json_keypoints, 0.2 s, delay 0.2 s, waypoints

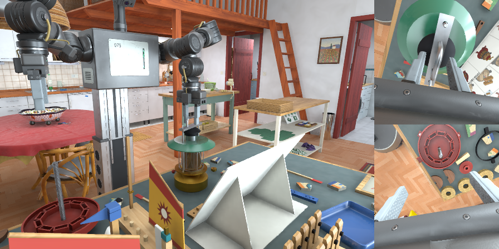R 480 -450 400, 0 0 -100, 96 -29 0, 110. L 542 42 280, 0 0 -100, 97 23 0, 38. Base. Camera 1194 -588 490, -71 66 -24, 68 73 0
{"right": {"points": [479.9, -449.9, 519.7, 417.9, -431.4, 399.6, 542.4, -468.7, 399.9]}, "left": {"points": [542.3, 41.6, 400.4, 570.4, 48.7, 280.4, 514.0, 35.5, 280.4]}, "base": [0.0, 0.0, 0.000]}

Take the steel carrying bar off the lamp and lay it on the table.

{"right": {"points": [480.4, -448.4, 520.2, 418.4, -430.1, 400.0, 542.9, -467.4, 400.3]}, "left": {"points": [542.2, 42.2, 387.7, 570.4, 49.8, 267.8, 514.2, 35.8, 267.6]}}
